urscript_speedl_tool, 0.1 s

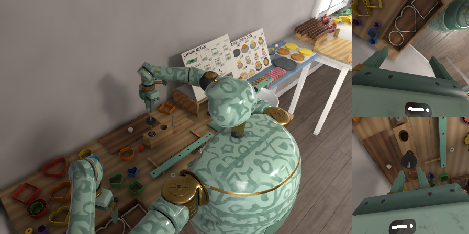R -130 861 1084, 0 100 0, 61 0 -79, 32. L -252 825 482, 0 100 -1, 96 0 -30, 110. Base. Camera 1943, 0 65 76, 100 0 0

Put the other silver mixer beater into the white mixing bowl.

speedl(in_tool([0.018, -0.014, 0.085, 0.00, 0.00, 0.00]), a=5) # right
rq_move(180) # right
speedl(in_tool([0.000, 0.000, 0.000, 0.00, 0.00, 0.00]), a=5) # left
rq_move(0) # left
set_base([0.000, 0.000, 0.00])
